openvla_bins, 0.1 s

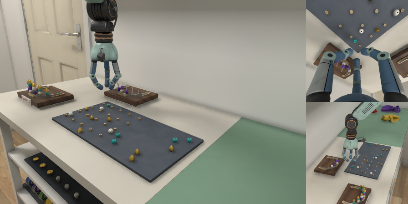R -167 -61 768, -3 93 36, -91 -18 38, 23, tips 0 -19 146, 17 10 146, -17 10 146. Base. Camera 303, 4 -94 -35

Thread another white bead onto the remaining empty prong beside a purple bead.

126 137 121 128 137 132 41 128 128 128 128 128 128 128 128 128 128 128 128
